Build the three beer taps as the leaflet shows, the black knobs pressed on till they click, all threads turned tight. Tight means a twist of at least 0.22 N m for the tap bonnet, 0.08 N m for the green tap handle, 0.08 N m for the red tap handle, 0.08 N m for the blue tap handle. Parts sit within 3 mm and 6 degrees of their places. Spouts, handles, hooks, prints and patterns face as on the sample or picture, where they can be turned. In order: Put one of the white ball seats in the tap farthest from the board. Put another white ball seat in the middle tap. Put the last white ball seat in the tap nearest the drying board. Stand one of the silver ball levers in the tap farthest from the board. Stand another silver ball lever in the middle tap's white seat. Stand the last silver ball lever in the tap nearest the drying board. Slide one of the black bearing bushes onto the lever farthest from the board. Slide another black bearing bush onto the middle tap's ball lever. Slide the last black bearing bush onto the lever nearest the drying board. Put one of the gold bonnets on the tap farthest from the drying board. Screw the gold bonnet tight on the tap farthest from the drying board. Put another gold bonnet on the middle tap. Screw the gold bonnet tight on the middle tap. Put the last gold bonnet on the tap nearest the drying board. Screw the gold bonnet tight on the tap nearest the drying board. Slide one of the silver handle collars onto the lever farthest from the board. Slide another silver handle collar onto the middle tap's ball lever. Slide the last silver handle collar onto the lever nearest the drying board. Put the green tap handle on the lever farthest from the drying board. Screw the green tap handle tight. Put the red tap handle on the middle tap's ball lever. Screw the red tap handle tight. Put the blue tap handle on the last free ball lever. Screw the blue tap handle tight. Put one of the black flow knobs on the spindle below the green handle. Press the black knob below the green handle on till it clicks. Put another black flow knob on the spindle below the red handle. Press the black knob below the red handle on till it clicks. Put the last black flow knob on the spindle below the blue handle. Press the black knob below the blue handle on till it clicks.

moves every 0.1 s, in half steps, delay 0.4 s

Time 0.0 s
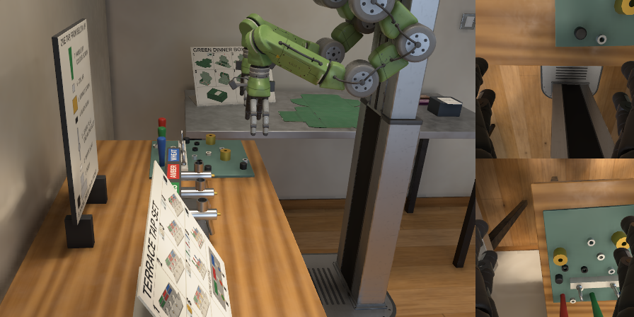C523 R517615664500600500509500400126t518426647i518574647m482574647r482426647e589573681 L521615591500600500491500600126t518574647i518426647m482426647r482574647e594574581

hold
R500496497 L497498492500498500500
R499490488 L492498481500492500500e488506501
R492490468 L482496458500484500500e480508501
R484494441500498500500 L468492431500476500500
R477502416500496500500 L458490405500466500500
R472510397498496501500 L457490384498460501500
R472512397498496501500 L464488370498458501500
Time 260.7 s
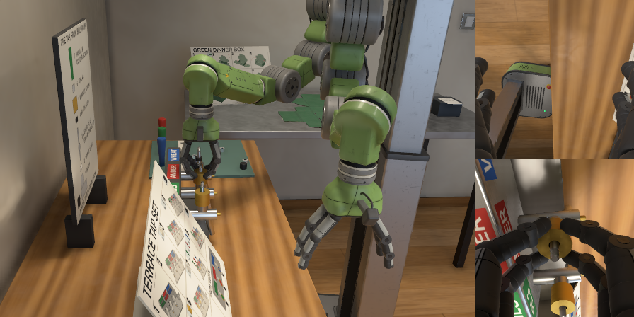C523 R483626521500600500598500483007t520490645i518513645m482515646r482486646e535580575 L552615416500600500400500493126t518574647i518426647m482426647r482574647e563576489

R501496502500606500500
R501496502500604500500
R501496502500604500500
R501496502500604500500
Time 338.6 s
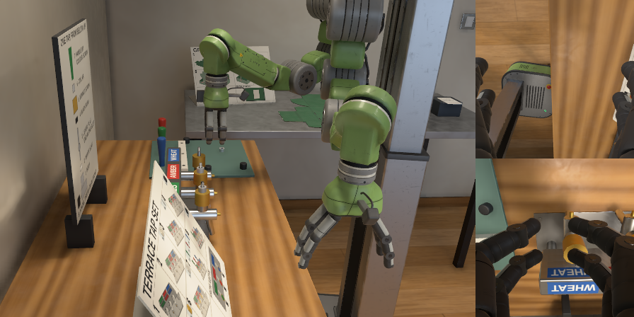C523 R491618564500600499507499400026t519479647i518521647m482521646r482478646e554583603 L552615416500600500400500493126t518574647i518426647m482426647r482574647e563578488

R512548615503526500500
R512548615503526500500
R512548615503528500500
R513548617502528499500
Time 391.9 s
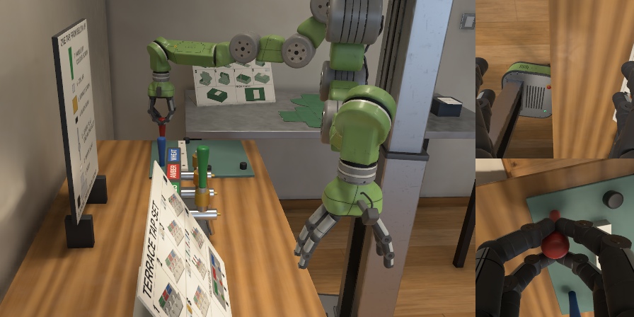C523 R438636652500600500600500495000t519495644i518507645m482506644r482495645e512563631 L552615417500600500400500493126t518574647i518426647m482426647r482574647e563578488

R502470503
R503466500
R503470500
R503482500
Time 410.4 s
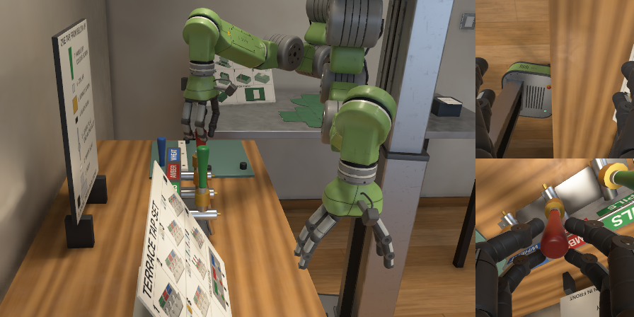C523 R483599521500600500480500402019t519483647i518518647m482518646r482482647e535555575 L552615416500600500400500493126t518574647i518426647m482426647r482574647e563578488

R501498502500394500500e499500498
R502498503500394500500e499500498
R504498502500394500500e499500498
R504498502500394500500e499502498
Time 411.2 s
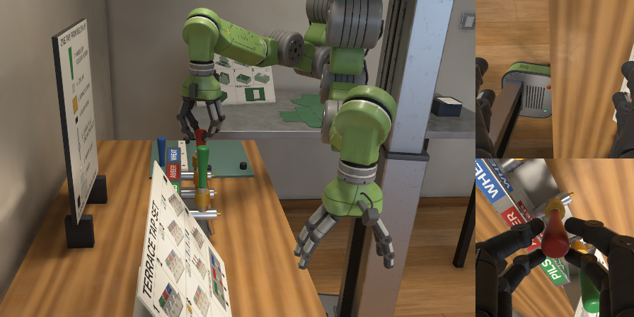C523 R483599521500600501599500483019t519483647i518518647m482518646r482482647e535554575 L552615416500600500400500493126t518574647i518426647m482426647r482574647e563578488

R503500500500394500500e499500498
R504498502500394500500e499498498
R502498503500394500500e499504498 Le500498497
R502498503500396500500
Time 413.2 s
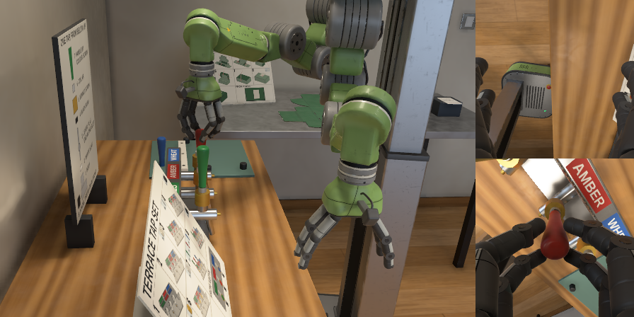C523 R483599521500600500414500551011t519487647i518514647m482514647r482486647e536549576 L552615416500600500400500493126t518574647i518426647m482426647r482574647e563579488

R501500502500606500500t500504498i500495498m500495498r500505498
R501500502500606500500t500511495i500485493m500485493r500515493
R504500502501606502500t500517491i500477487m500476487r500524487
R503498500501606502500t500516491i500476486m500475486r500525486
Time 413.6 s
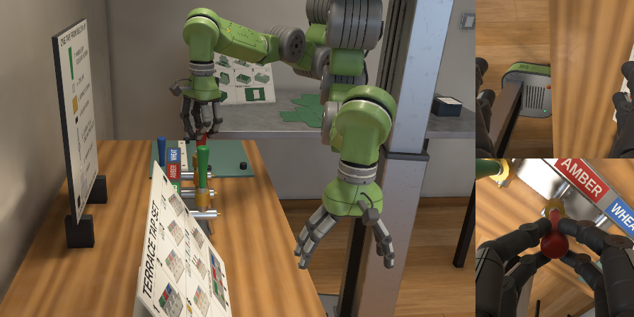C523 R483599521500600500452500588003t519491647i518510647m482511647r482490647e535552575 L552615416500600500400500493126t518574647i518426647m482426647r482574647e563579488

R501498502500604500500t499516491i500476486m500477487r500524486
R501496502500604500500t499515492r500523487e499504498
R501496502500606500500i500477487e501494502
R501496502500606500500
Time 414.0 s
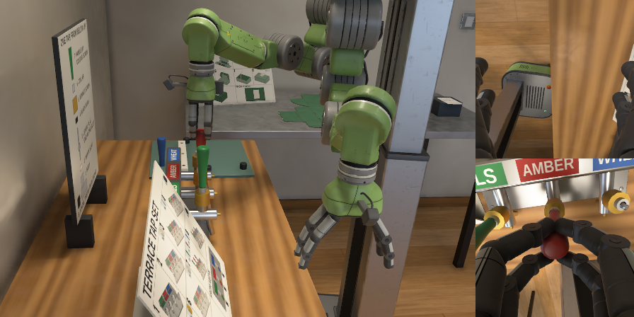C523 R483600521500600500530500595000t519495645i518507645m482506645r482494645e535558574 L552615416500600500400500493126t518574647i518426647m482426647r482574647e563579488

R501496502500606500500e498504497
R501496502501606502500e500498497
R501496502501606502500e500496497
R501496502500604500500e499496498
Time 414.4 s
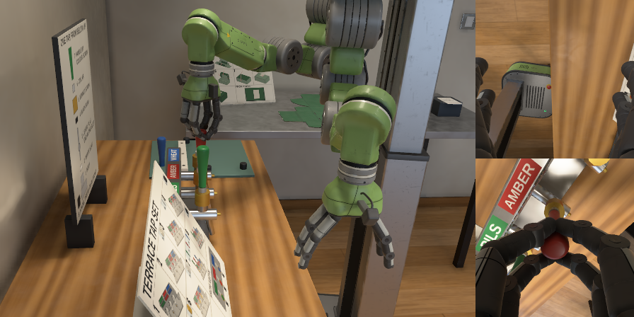C523 R483600521500600500585500553000t520496645i518507645m482506645r482494645e534559574 L552615416500600500400500493126t518574647i518426647m482426647r482574647e563579488

R502496503498604501500e499496498
R501498502500606500500e499498498
R501498502500606500500e499498498
R502496503500606500500e498498497
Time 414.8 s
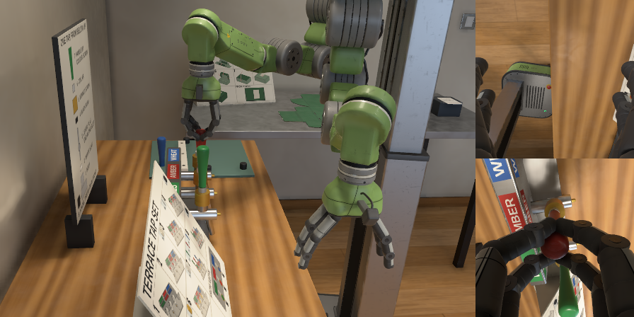C523 R483600521500600500597500476000t520496645i518507645m482506645r482494645e534559574 L552615416500600500400500493126t518574647i518426647m482426647r482574647e563579488

R501496502500606500500e500498500
R501496502500606500500e499498498
R502496503500606500500e499500498
R502496503500606500500e499500498
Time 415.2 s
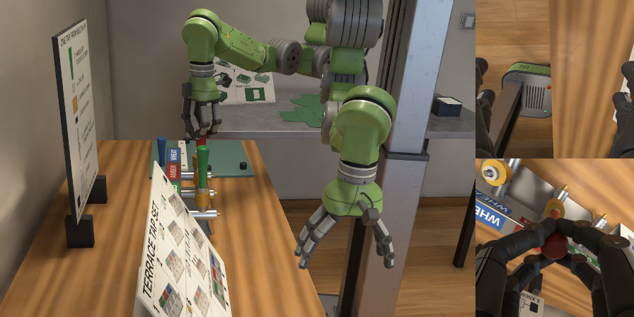C523 R483600521500600500541500409000t520496645i518507645m482506645r482494645e534559574 L552615416500600500400500493126t518574647i518426647m482426647r482574647e563579488

R502498503500606500500e500498497
R503498500501606502500e500500497
R504496502501606502500e500502497
R502496503498606501500
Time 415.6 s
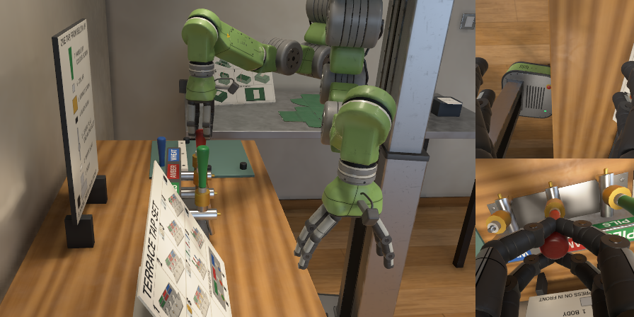C523 R483600521501600500472500404000t520496645i518507645m482506645r482494645e534559574 L552615416500600500400500493126t518574647i518426647m482426647r482574647e563579488

R501498502498598501500
R503496500500560500500
R504496502500520500500
hold
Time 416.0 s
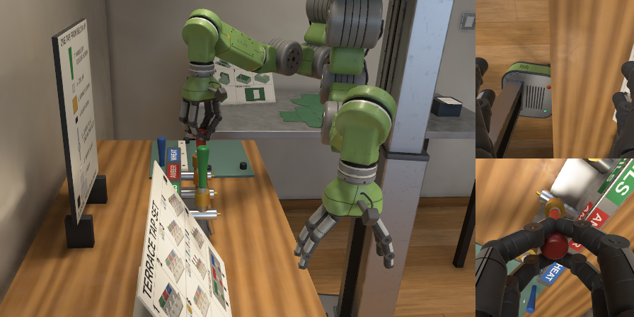C523 R483600521500600500407500463000t520496645i518507645m482506645r482494645e534561574 L552615416500600500400500493126t518574647i518426647m482426647r482574647e563579488

R501496502500500500500
hold
hold
hold
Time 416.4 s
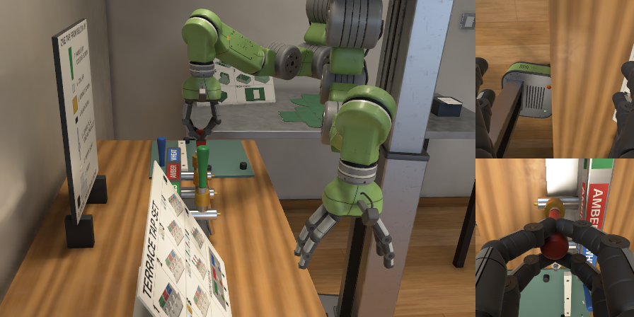C523 R483600521500600500401500489000t520496645i518507645m482506645r482494645e534562574 L552615416500600500400500493126t518574647i518426647m482426647r482574647e563579488

hold
hold
R503494500
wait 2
Rt499512493i500480489m500481490r500520489
Rt499502497i500491495m500493496r500508495
R501494502498498501500t499491501i500505500m500507501r500494500
Rt499488502i500511501m500512502r500489501
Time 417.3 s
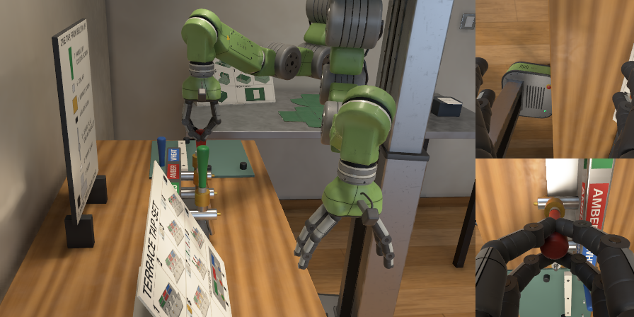C523 R483600521500600500401500489000t520495645i518507645m482506645r482494645e534562573 L552615416500600500400500493126t518574647i518426647m482426647r482574647e563579488

R503494500500498500500t499487502i500512501m500513502r500488501
R506498501502492499500t499490502i500510502m500511502r500489502
R504502502500458500500t500497501i500504501m500504501r500495501e501488502
R502500503500420500500t500501500i500500501m500501500r500500501
R501500504500402500500i500499500m500498500r500502500
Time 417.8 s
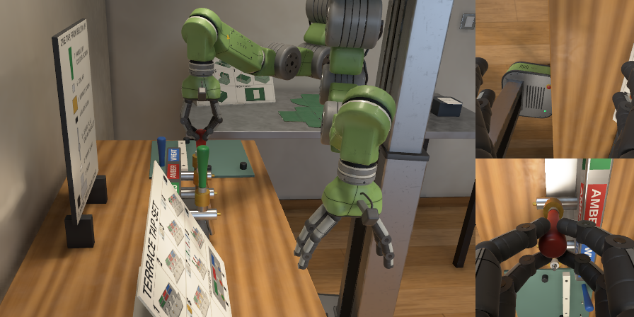C523 R483599521500600500401500487018t519483647i518516646m482516646r482483646e534562573 L552615416500600500400500493126t518574647i518426647m482426647r482574647e563579488

R502500503500400500500
R502498503500400500500
R502498503500400500500
R501498502500400500500
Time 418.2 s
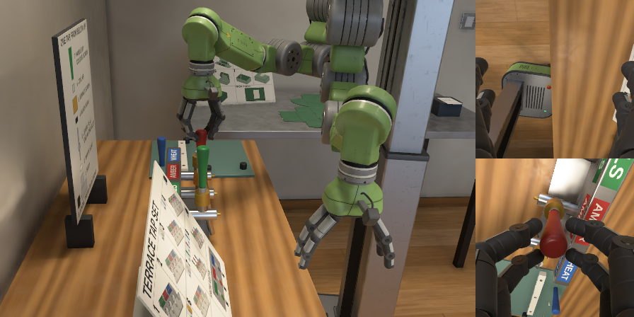C523 R483599521500600500426500433020t519482647i518518647m482518647r482481647e534558574 L552615416500600500400500493126t518574647i518426647m482426647r482574647e563578488

R503500500500398500500
R504498502500398500500e500496500
R502498503500400500500
R502498503500400500500e499500498
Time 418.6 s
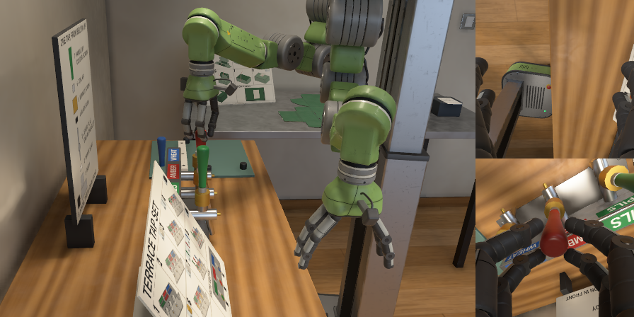C523 R483599521500600500493500400020t519482647i518518647m482517647r482482647e535555575 L552615416500600500400500493126t518574647i518426647m482426647r482574647e563578488

R502498503500400500500
R502500503500400500500e498502497
R501498502500400500500
R501498502500400500500e498500497 Le500498497
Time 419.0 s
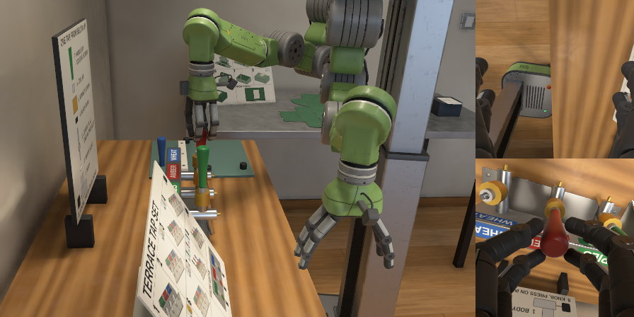C523 R483599521500600500564500423020t519482647i518518647m482517647r482482647e535554575 L552615416500600500400500493126t518574647i518426647m482426647r482574647e563579488

R503496500500400500500e498504497 Le499496498
R504500502500400500500e499506498 Le499496498
R502498503500406500500
R502500503500440500500
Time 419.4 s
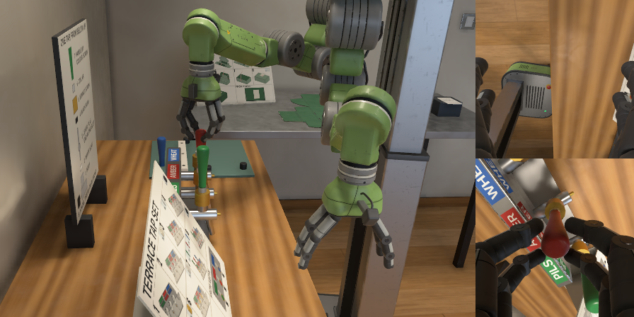C523 R482599521500600500599500489020t519482647i518518647m482517647r482482647e535553575 L552615416500600500400500493126t518574647i518426647m482426647r482574647e563579488

hold
hold
hold
hold
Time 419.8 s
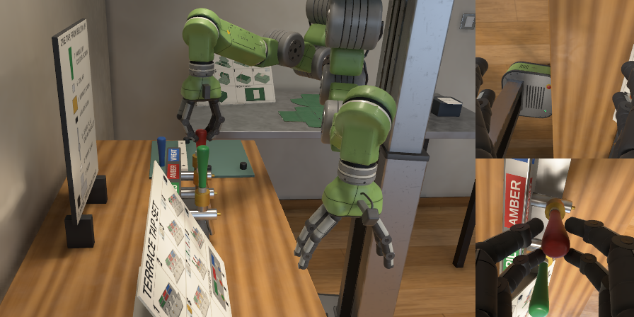C523 R483599521500600500590500543020t519482647i518518647m482517647r482482647e535553575 L552615416500600500400500493126t518574647i518426647m482426647r482574647e563578488

hold
R502500503
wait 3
Rt500506500i500494500m500494500r500506500
hold
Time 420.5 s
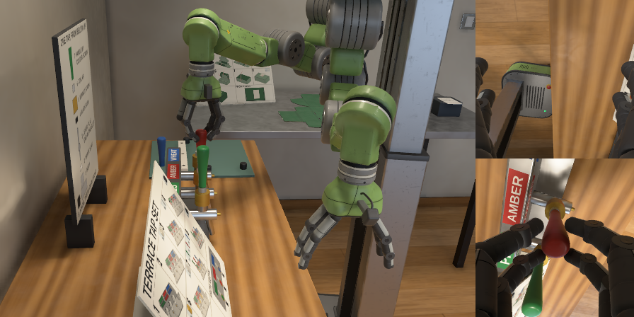C523 R483600521500600500591500542020t519482647i518518647m482517647r482482647e535553575 L552615416500600500400500493126t518574647i518426647m482426647r482574647e563578488

Rm500494500r500506500
R502498503500508500500t500506500i500494500m500494500r500506500
R502500503500544500500t500505500i500494500m500494500r500506500
R501500502498580501500t500506500i500494500m500499500r500506500
R503498500498596501500t500502499i500498499m500497499r500504499
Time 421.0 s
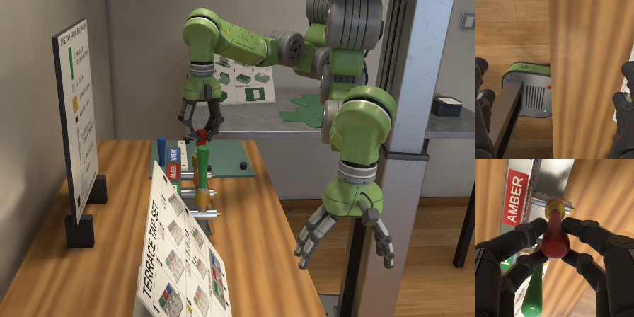C523 R483600521500600500591500542009t519488647i518513647m482512647r482488647e535553575 L552615416500600500400500493126t518574647i518426647m482426647r482574647e563578488

R504500502500600500500t500510496i500486494m500485493r500513494
R504500502500600500500t500517491i500476487m500473486r500523487
R501498502500600500500t500522488i500469482m500468481r500530482e498504497
R501498502500600500500e499494498
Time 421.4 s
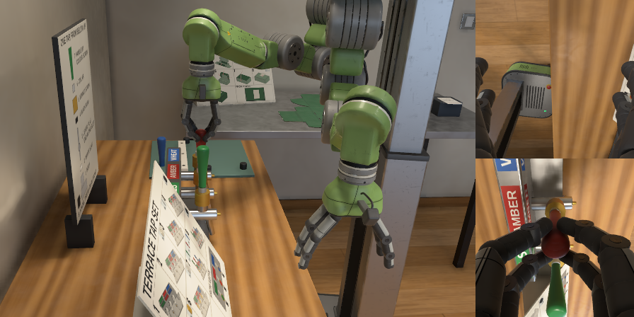C523 R483600521500600500599500483002t519491647i518510647m482511648r482491647e535557575 L552615416500600500400500493126t518574647i518426647m482426647r482574647e563578488

R501496502500600500500t499518490i500472483m500472483e500494500
R502496503500600500500
R501496502500600500500e499504498
R501498502498600501500e499500498
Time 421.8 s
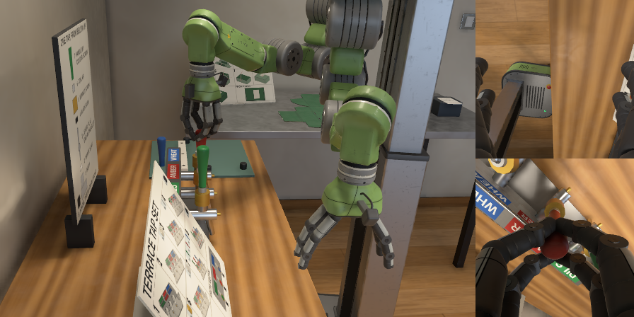C523 R483600521500600500567500426000t520496645i518507646m482505646r482494646e535559574 L552615416500600500400500493126t518574647i518426647m482426647r482574647e563578488

R502496503498600501500e499498498
R502496503500600500500e498498497
R501498502500592500500e499498498
R502498503500558500500
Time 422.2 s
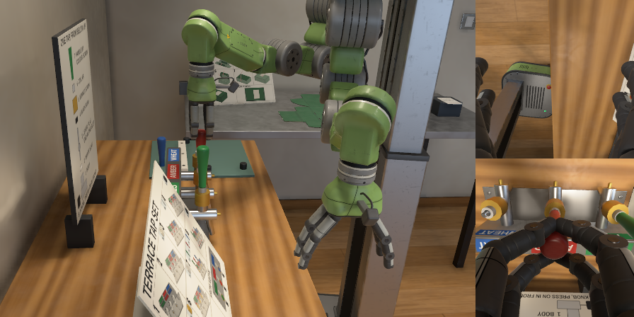C523 R483600521500600500488500401000t520496645i518506646m482505646r482494646e534559574 L552615416500600500400500493126t518574647i518426647m482426647r482574647e563578488

hold
hold
hold
R504496502500544500500e500500497
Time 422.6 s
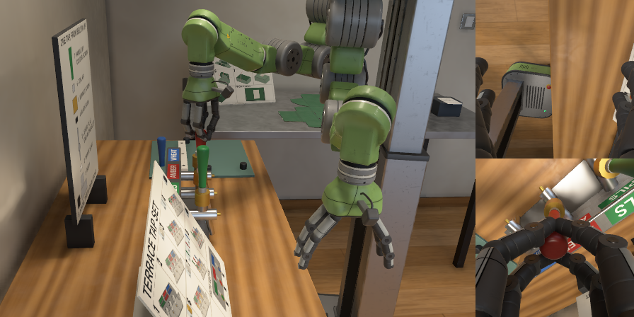C523 R483600521500600500439500421000t520496645i518506646m482505646r482495646e534559574 L552615416500600500400500493126t518574647i518426647m482426647r482574647e563578488

R504496502500580500500e500496497
R504498502498558501500
R504496502498522501500
Rr500522485
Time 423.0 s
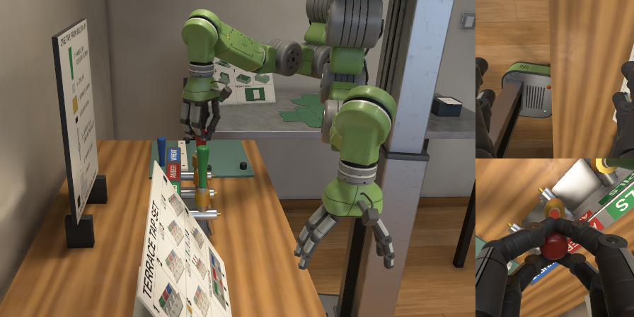C523 R483600521500600500429500429000t520495646i518505646m482506646r482496645e534560574 L552615416500600500400500493126t518574647i518426647m482426647r482574647e563578488

hold
Ri500477485r500521486
R501494502t499513493i500486491m500478488r500513492
R501492502t499499498i500503498m500496496r500495499
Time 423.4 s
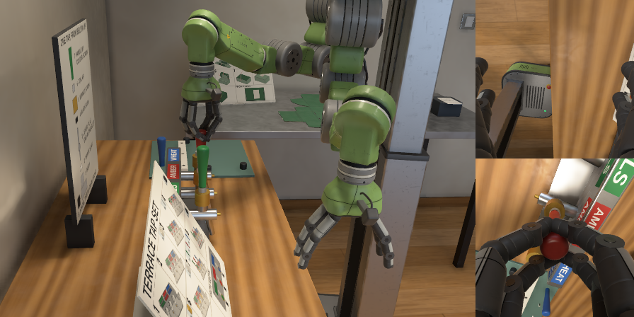C523 R483600521501600500414500449000t520493646i518502645m482509647r482499644e534560574 L552615416500600500400500493126t518574647i518426647m482426647r482574647e563578488

R504490502t499489500i500516501m500509499r500483502
R503486500t499489501i500519502m500510500r500480503
R503478500t499491501i500522503r500476504
R504466502i500525504r500473504
R508460507503500500500i500511502m500502500r500480502
R502450509503496500500i500500501r500498500
R492456522500482500500i500495500r500505500
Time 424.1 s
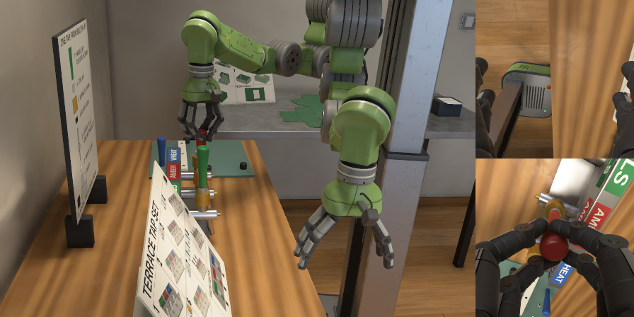C523 R482600521500600500414500449008t519483647i518507644m482517646r482495644e534559574 L551615416500600500400500493126t518574647i518426647m482426647r482574647e563578489

R479474542500466500500r500508500
R471504566500446500500
R466530586500430500500r500503500
R461546599502418499500e496526549
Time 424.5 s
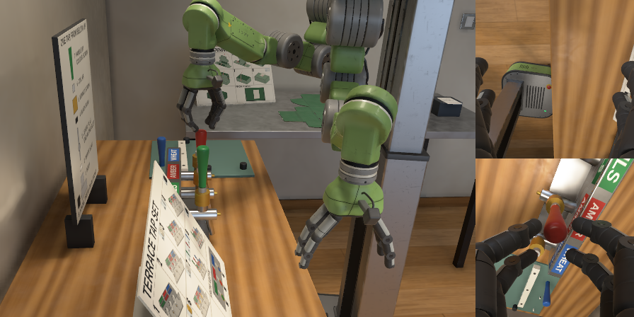C523 R482589523500600500417500444026t518480647i518523647m482520647r482475647e534551575 L552615416500600500400500493126t518574647i518426647m482426647r482574647e563578488

R456550606500410500500e493532549
R453554606500408500500e493530549
R453554606501408502500
R453552606501408502500
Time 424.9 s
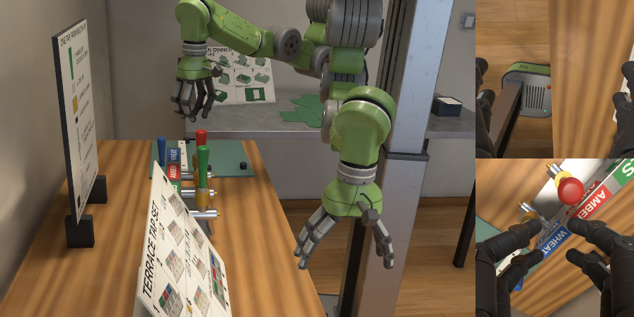C523 R475593537500600500447500415024t518480647i518520647m482520647r482480647e534553585 L552615416500600500400500493126t518574647i518426647m482426647r482574647e563578488

R455552607501408502500
R455554607501406502500
R455552607501406502500
R455552607501408502500
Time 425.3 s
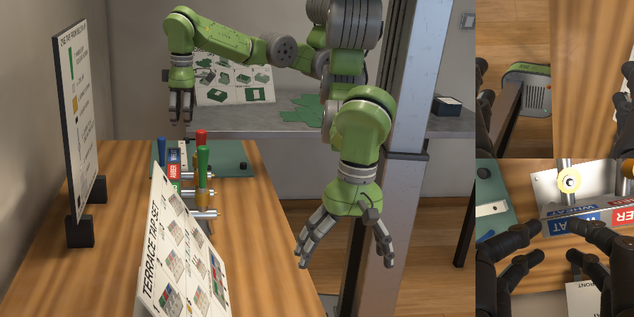C523 R463606564500600499523499403024t518480647i518520647m482520647r482480647e532559595 L552615416500600500400500493126t518574647i518426647m482426647r482574647e563578488

R455550604501412502500
R461546589501424502500
R471540569501438502500
R484536541501462502500
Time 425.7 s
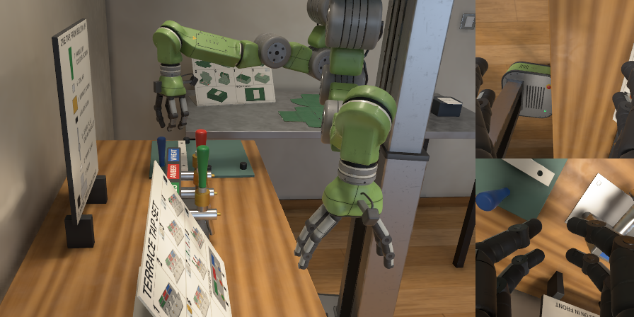C523 R453618587500600499581499441024t518480647i518520647m482520647r482480647e528560604 L552615416500600500400500493126t518574647i518426647m482426647r482574647e563578488

R494528518501484502500
R499514506
hold
hold
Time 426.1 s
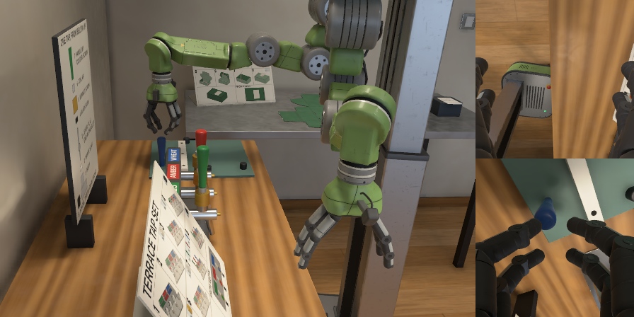C523 R446628602501600500598499483024t518480647i518520647m482520647r482480647e522561609 L552615416500600500400500493126t518574647i518426647m482426647r482574647e563578488

hold
R501512502
R500524500
R500528500
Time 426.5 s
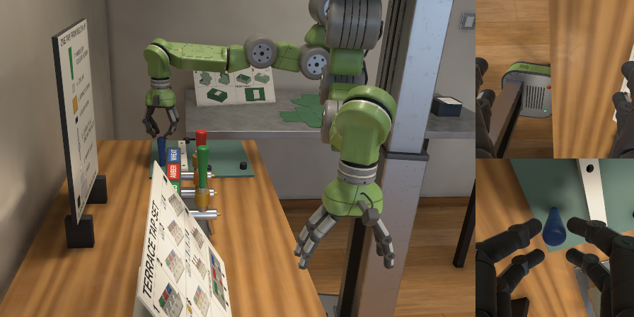C523 R446630603500600500599500484024t518480647i518520647m482520647r482480647e522562610 L552615416500600500400500493126t518574647i518426647m482426647r482574647e563578488

R503526500
R504514502
hold
R501498502
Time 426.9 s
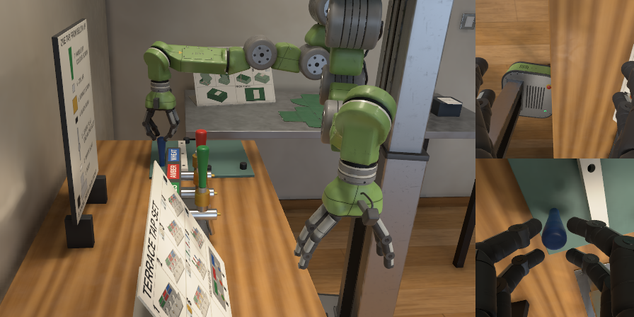C523 R445633603500600500599500484024t518480647i518520647m482520647r482480647e522564609 L552615416500600500400500493126t518574647i518426647m482426647r482574647e563578488

hold
Rt500503500i500497500m500497500r500504500
Rt500505500i500494500m500495500r500506500
Rt500505500m500495500
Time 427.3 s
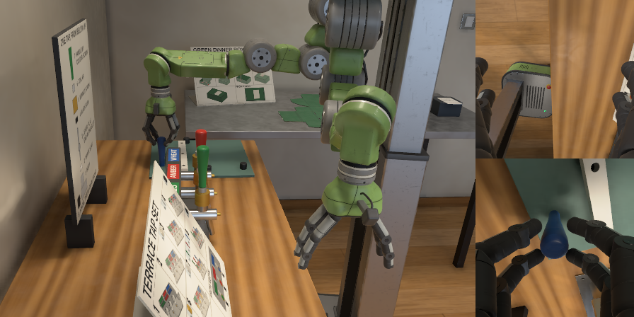C523 R445636603500600500599500484024t518480647i518520647m482520647r482480647e522565609 L552615416500600500400500493126t518574647i518426647m482426647r482574647e563578488

Rt500505500i500494500m500495500r500506500
Rt500505500i500494500m500495500r500506500
Rt500505500i500494500m500495500r500506500
Rt500505500i500494500m500495500r500506500
Rt500505500i500494499m500494500r500507499
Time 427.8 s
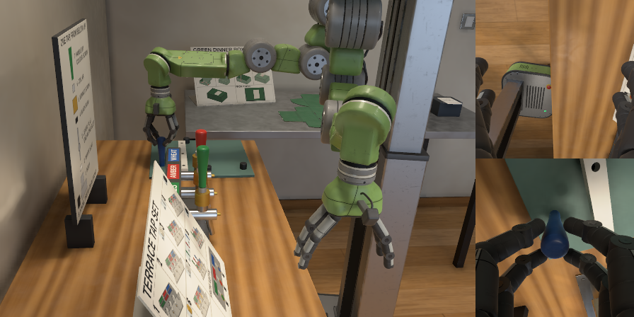C523 R445636603500600500599500484013t518486647i518514647m482515647r482486647e522565609 L552615416500600500400500493126t518574647i518426647m482426647r482574647e563578488

Rt500506500i500493499m500494500
Rt500504498i500493497m500494497r500507497
Rt500510495i500484492m500485492r500516492
Rt500518490i500473485m500474486r500527485
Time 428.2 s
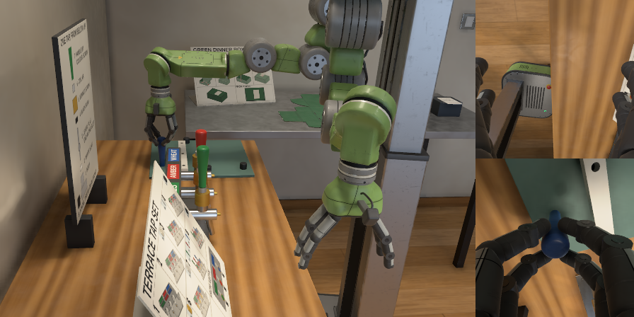C523 R445636603500600500599500484004t518490647i518510648m482511647r482490648e522565609 L552615416500600500400500493126t518574647i518426647m482426647r482574647e563578488

Rt500520490i500471484m500472485r500530484
R501496502r500528484
R502490503e501504502
R502478503e503506500
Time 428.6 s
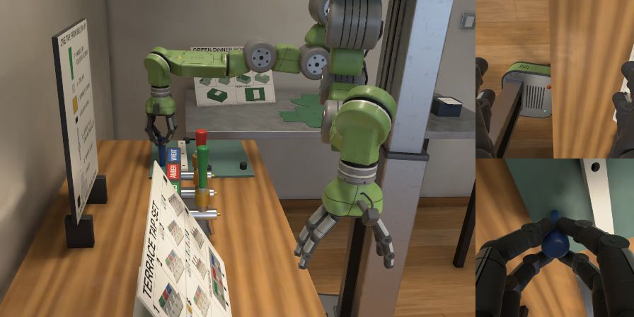C523 R445636603500600500599500484000t519494646i518507646m482507646r482494646e522565609 L552615416500600500400500493126t518574647i518426647m482426647r482574647e563578488

R504470502
R501468502
R503472500
R501482502
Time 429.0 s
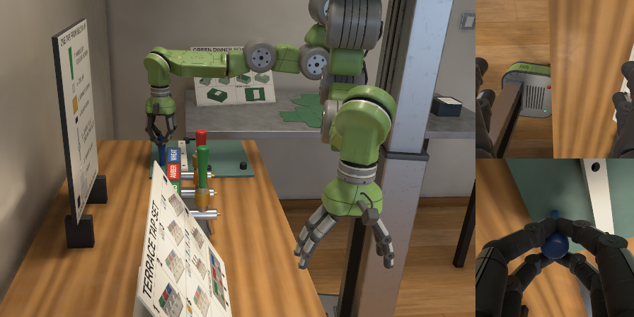C523 R445635603500600500599500484000t519496646i518506646m482506646r482494647e522566609 L552615416500600500400500493126t518574647i518426647m482426647r482574647e563578488

hold
hold
hold
R503494500 L502494503
